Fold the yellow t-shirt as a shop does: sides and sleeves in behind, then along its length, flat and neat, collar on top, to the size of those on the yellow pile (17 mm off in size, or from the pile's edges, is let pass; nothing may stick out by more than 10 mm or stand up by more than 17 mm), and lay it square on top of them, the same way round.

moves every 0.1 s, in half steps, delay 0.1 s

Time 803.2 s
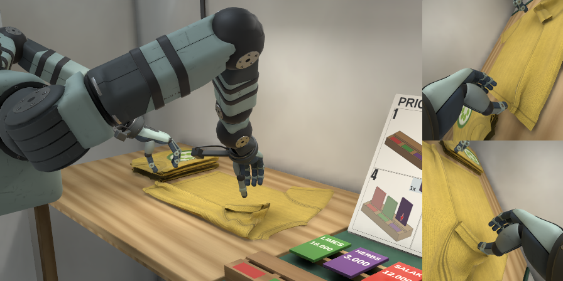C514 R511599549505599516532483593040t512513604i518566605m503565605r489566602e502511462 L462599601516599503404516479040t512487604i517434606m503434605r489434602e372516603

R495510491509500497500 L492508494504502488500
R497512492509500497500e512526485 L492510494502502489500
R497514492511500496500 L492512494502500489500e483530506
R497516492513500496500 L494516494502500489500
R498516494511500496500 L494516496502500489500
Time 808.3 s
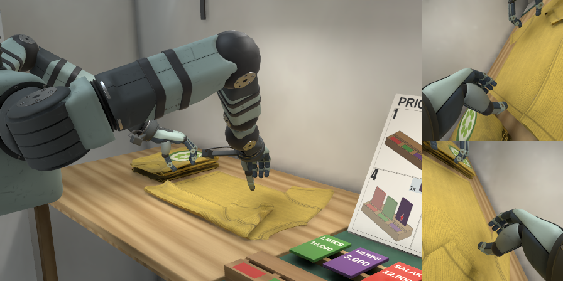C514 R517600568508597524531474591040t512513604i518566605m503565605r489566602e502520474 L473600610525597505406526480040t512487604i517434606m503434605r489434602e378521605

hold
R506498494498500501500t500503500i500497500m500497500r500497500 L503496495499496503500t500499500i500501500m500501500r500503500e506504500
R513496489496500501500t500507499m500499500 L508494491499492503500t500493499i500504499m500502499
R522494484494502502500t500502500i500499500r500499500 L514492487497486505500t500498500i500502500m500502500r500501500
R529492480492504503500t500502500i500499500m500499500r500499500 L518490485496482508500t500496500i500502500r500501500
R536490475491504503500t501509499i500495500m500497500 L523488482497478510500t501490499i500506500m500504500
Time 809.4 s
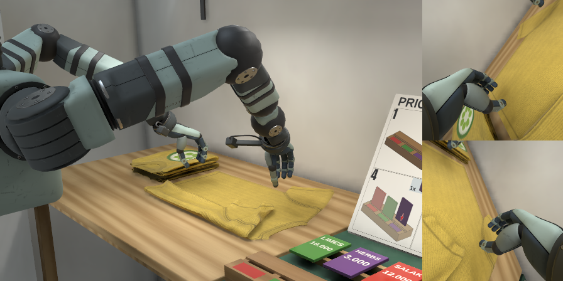C514 R531597559504599511536489593033t512517604i518562605m503563605r489563602e502517471 L482597605511599505413512453032t513483604i517438605m503438605r489437602e395514599

R522492484494502502500 L513492489497484505500
R515494489496502501500 L508494491499490503500
L503498495499496503500
R499498498
hold
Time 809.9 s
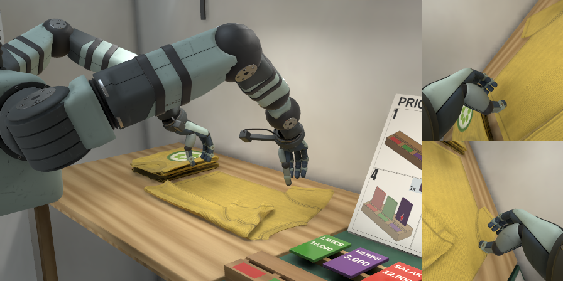C514 R537596555502600505537494593034t512516604i518563605m503563605r489563602e502516472 L485596602504600503418505442034t513484604i517438605m503438605r489437602e404512594

hold
hold
hold
L498498501
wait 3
B503502500
B512507500
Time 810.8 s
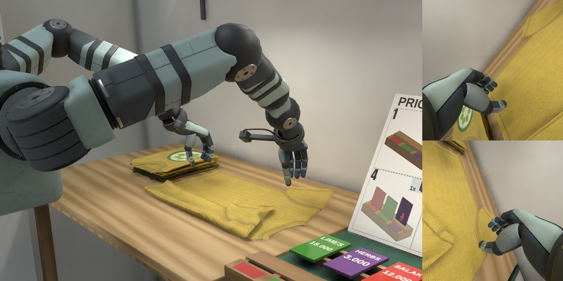C514 R537596555502600505537494593034t512516604i518563605m503563605r489563602e502516472 L485596602504600503418505442034t513484604i517438605m503438605r489437602e404512594

B525515500
R500504506498500501500 L502506506 B534521500
B537523500
B535521500
R496492493 B528516500
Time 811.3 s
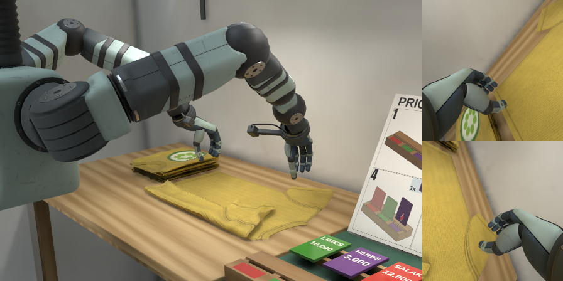C514 R543597571502600505537495593034t512516604i518563605m503563605r489563602e507517487 L491597618504600503418505442034t513484604i517438605m503438605r489437602e410513609

B515509500
hold
hold
hold
hold
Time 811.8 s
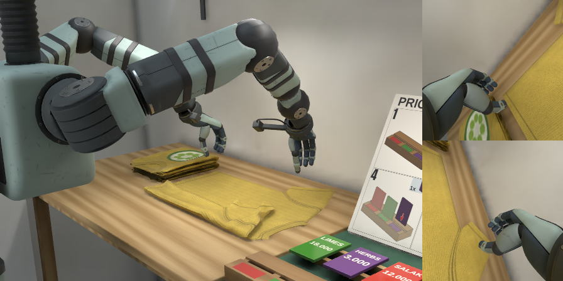C514 R545596578502600505537495593034t512516604i518563605m503563605r489563602e511516494 L494596625504600503418505443034t513484604i517438605m503438605r489437602e412512617

hold
hold
hold
hold
hold
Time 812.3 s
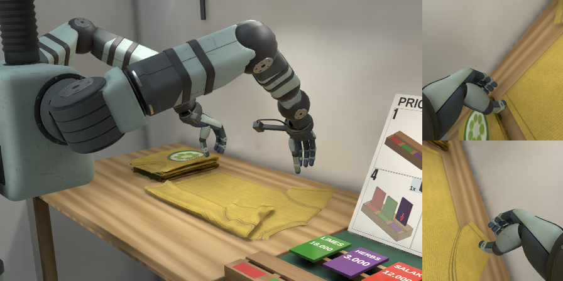C514 R546596578502600505537495593034t512516604i518563605m503563605r489563602e511516495 L494596625504600503418505442034t513484604i517438605m503438605r489437602e413513617

hold
R502502499 L500502500
R504504501 L500506500
R508508499498500501500 L503508501
R510512499 L503510503499498503500
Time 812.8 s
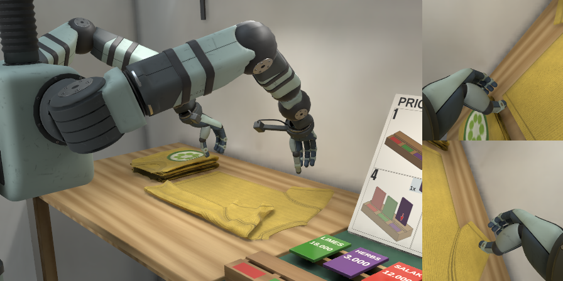C514 R546597578502600505537495593034t512516604i518563605m503563605r489563602e511517495 L494597625504600503418505442034t513484604i517438605m503438605r489437602e413513617

R515514501498500501500 L503514503
R517516501 L504516505
R515516499498500501500 L504516505499500503500
R513512500 L505512503
R511508501498500501500 L503508501498498501500
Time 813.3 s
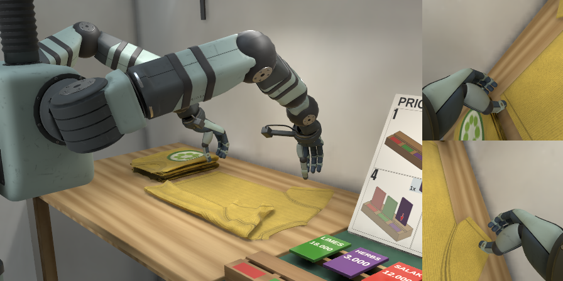C514 R551601579501600503537497593034t512516604i518563605m503563605r489563602e511521498 L496601627502600502419503442034t513484604i517438605m503438605r489437602e416516616

R506506500 L501504502
hold
hold
hold
hold
R499500498 L499502498
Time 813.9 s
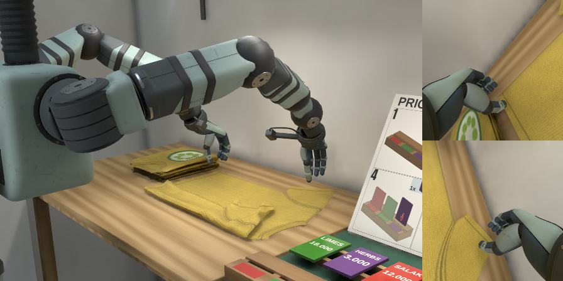C514 R552603579500600502537498593034t512516604i518563605m503563605r489563602e511523500 L497602627502600501419502441034t513484604i517438605m503438605r489437602e417517616

R499504498 L499506498
R497510499 L497510499
R497512499 L497512499
R500514500 L499514498
R500518500 L499518498
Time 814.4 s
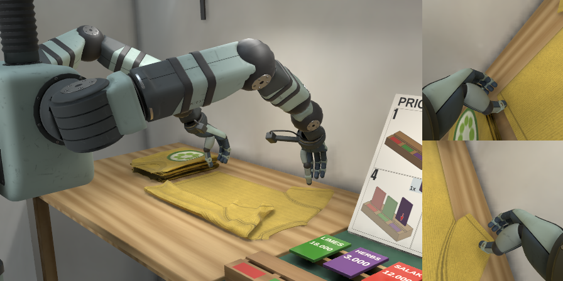C514 R552605579500600502537498593034t512516604i518563605m503563605r489563602e511525500 L496605627502600501419502441034t513484604i517438605m503438605r489437602e417518616

R497520499 L499520498
R498518501 L497518499
R498516501 L497516499
R497514499 L499514498
R497510499 L499510498
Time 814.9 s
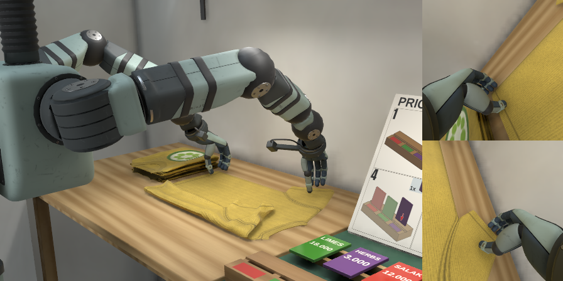C514 R553610580500600502537498593034t512516604i518563605m503563605r489563602e511529502 L497610627502600501419502441034t513484604i517438605m503438605r489437602e419521616

R499506498 L499506498
hold
L497500499
hold
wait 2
R497502499t500500501 L497502499
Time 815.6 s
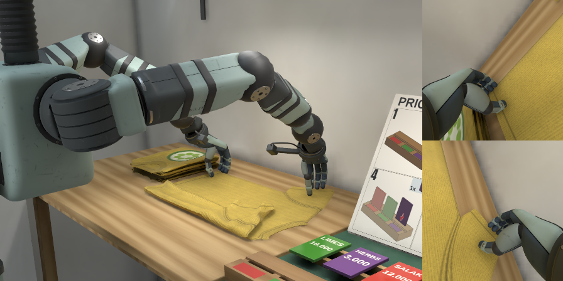C514 R553612580500600502537498593034t513516604i518563605m503563605r489563602e510530502 L497612627502600501419502441033t512484604i517438605m503438605r489437602e419522616

R497504499
L497504499
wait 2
R496504495t500504500i500497500m500497500r500497500 L497504497t500497500i500503500m500504500r500504500
R496504493t500506499i500496500m500496500r500495500 Lt500496500i500505500m500505500r500505500
R497504492i500496500m500496500r500495500 L494502496m500505500r500505500
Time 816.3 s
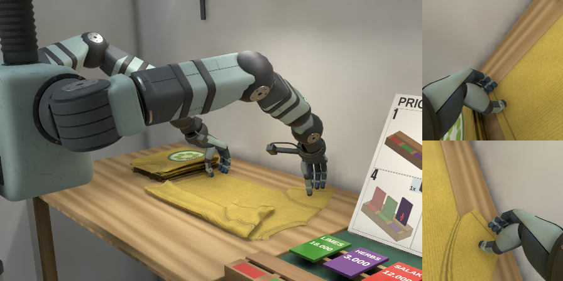C514 R553612580501600502537498593033t512517605i518562605m503563605r489563602e510530502 L496612627502600501419502441032t512483604i517438605m503438605r489437602e419522616

R497504492t501505500i500496500m500496500r500495500 L492502496t500496500i500505500m500505500r500505500
R496504493i500496500m500496500r500495500 L494504496i500505500m500505500r500505500
R496504493i500496500m500496500r500495500 L494502496t500497500i500505500m500505500r500505500
R496504493t500504500i500496500m500496500r500495500 L494502496i500505500m500505500r500505500
R496504493t500504500i500496500m500496500r500495500 L494502496t501498501i500505500m500505500r500505500
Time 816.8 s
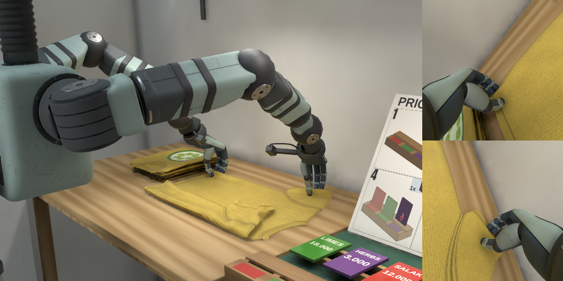C514 R552612578501600502537498593020t512523604i518556605m504556605r489555602e511529501 L495612626502600501419502441019t512477604i517446605m503446605r489445602e419522616

R496504493t500504500i500496500m500496500r500495500 L492502496t500497501i500505500m500505500r500505500
R497504492t500504500i500496500m500496500r500495500 L492502496i500506500m500505500r500505500
R497504492t500504500i500496500m500496500r500495500 L494504496t500497500i500506500m500505500r500505500
R497504492t500504500i500495500m500496500r500495500 L494504496t500496500i500506500m500506500r500505500
Rt500504500i500495500m500496500r500495500 Lt500496500i500507499m500506500r500505500
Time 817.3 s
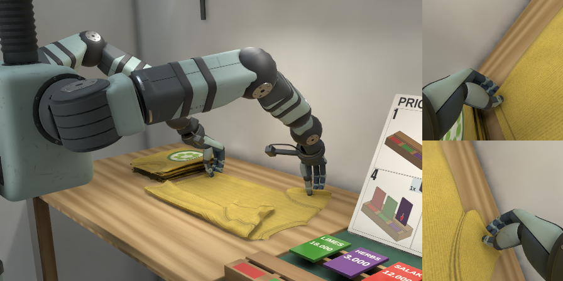C514 R552612577501600502537498593009t512529604i518551605m504551605r489548602e512528499 L494612625502600501419502441006t512472604i517453606m503453606r489453602e418521617

R497504497t500504500i500495500m500495500r500495500 Lt500496500i500507498m500506499r500505500
Rt500505500i500494500m500495500r500494500 Lt500495500i500507498m500507499r500506500
Rt500506500i500494500m500495500r500495500
Rt500507500i500493499m500495500 Lt502484494i499510496m501505497
Rt500504500i500493498m500495500 Lt504470486i497519491m501510494
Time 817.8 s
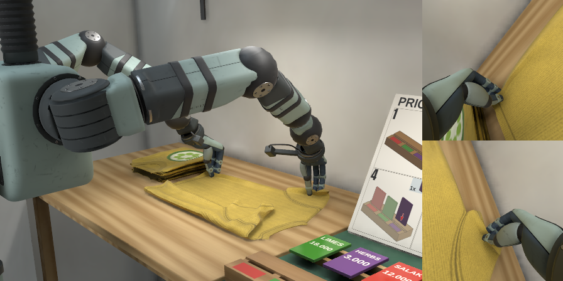C514 R551612576501600502537498593001t513532605i518545606m504545606r489540603e512528499 L494611625502600501419502441000t512471605i518457606m503459607r489460603e418521617

Rt500503499i500496499m500494500 Lt506460476i496525486m502514492
Rt501513496i499492497m500497498
Rt502529488i497484493m501493495
Rt505541478i496477488m501490493 Lm501513492
Rt506544474i496475486m501488492
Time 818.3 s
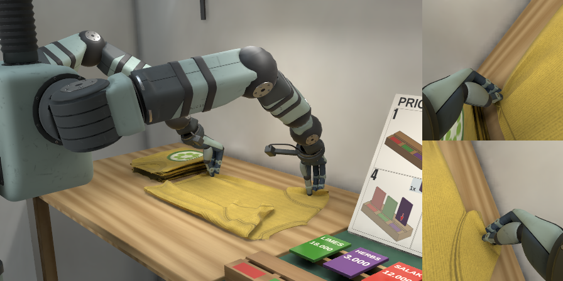C514 R551611576501600502537498593000t513533606i519543606m504543606r489538602e512528499 L494612625502600501419502441000t513468605i518458605m503461606r489462602e418521617

L497504499
hold
Ri496474486
hold
R497500497 L497502497
R494496494500502500500 L495500497502500499500
R491490492502506499500 L495496497
R491484492502506499500 L494494496
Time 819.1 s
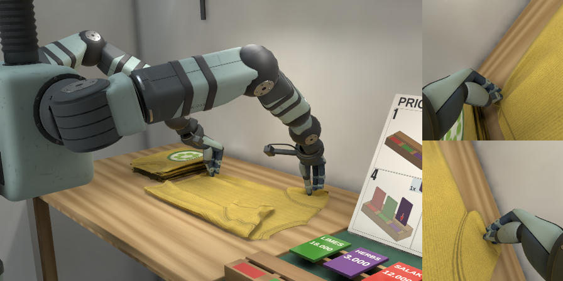C514 R551611576501600502538498592000t512534606i519544606m503544606r489538602e512527498 L494612625502600502419503441000t513468605i518458605m503461606r489462602e418521617

R491480492502506499500 L494490496501500497500
R489480491502506499500 L494490496
R487480492503506497500 L494490496501500497500
R487480492503506497500 L495490497503500497500
R486480490502508499500 L494490496503500497500
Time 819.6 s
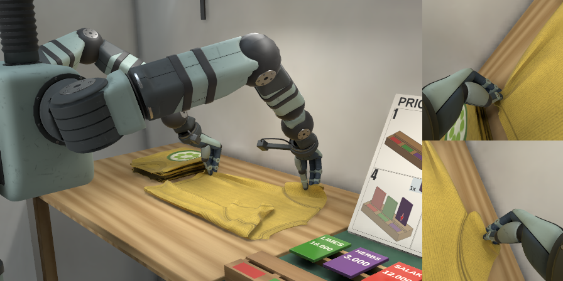C514 R548607574502600504544495590000t512534606i519544606m503544606r489538602e512522495 L493609624504600503419505441000t513468605i518458605m503461606r489462602e416519617

R485480488502508499500 L492490496503500497500
R485478488504508499500 L492488496503500495500
R484478489504508499500 L492488494503500495500
R484476489504508499500e501488483 L492490494503500497500
R483476487504510499500e501488483 L492490494503500497500
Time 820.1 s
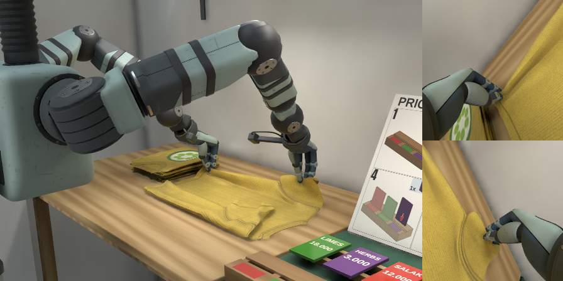C514 R544601571504600507550492586000t512535606i519544606m503544606r489538602e512517490 L491607623508600506420509441000t513468605i518458606m503461606r489462602e414518618

R480476484503510497500e499484484 L491490492504500494500
R478476484503510497500e497484486 L489490493504500492500
R478476484503512497500 L487490494504500494500
R478476484503512497500 L487490494504500494500e490506508
R479478482503510497500 L489490493504500494500e488506508
